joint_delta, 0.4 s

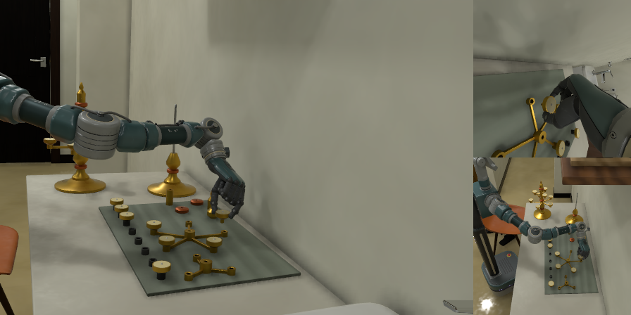R joints 52 68 -48 61 34 -94 63, 446 -671 80, -37 -3 -93, 12 -99 -1, 22, tips 15 21 124, 15 70 125, 7 45 63, -10 42 56, -22 42 51. Torso joints 631. Base. Camera -601 -1403 495, 81 55 -20, 57 -82 7

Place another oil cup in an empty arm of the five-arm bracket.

R520474496464479509490485t501513498i502486497m500500500r500500500l500500500 B500500500
